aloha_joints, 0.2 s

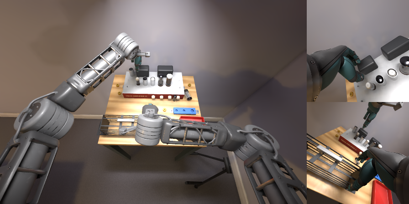R joints 61 19 -75 118 29 -104 82, 443 30 121, 0 0 -100, 100 -1 0, 89, tips 15 -5 124, 24 98 126, 7 98 125, -10 41 66. L joints 79 15 -71 56 49 -68 41, 755 96 162, 1 0 -100, -100 1 -1, 39, tips 15 -20 124, 24 -74 125, 6 -74 125, -10 -40 66. Torso joints 401. Head 1 59. Camera 228 1 649, 51 1 -86, 2 -100 0
[1.382, 0.266, -1.247, 0.983, 0.849, -1.182, 0.721, 0.41, 0.015, -0.020, 0.124, 0.024, -0.074, 0.125, 0.006, -0.074, 0.125, -0.010, -0.040, 0.066, 1.070, 0.332, -1.306, 2.054, 0.514, -1.823, 1.434, 0.92, 0.015, -0.005, 0.124, 0.024, 0.098, 0.126, 0.007, 0.098, 0.125, -0.010, 0.041, 0.066, 0.401, 0.016, 1.031]

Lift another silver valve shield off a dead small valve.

[1.364, 0.228, -1.260, 1.075, 0.797, -1.245, 0.837, 0.41, 0.015, -0.020, 0.124, 0.024, -0.074, 0.125, 0.006, -0.074, 0.125, -0.010, -0.040, 0.066, 1.070, 0.332, -1.306, 2.055, 0.514, -1.823, 1.434, 0.93, 0.015, -0.006, 0.124, 0.023, 0.098, 0.126, 0.007, 0.098, 0.125, -0.010, 0.041, 0.066, 0.401, 0.014, 1.029]
